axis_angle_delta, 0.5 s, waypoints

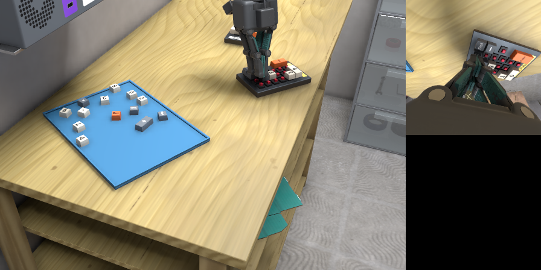R 649 -559 56, -16 20 -97, -76 -65 -1, 0. Camera 555 317 539, 19 -77 -61, -97 -25 1

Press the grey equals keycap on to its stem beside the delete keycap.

position: -0.2 0.1 -2.0; rotation: 0.65 0.76 0.07 0.3; gripper: 0.0
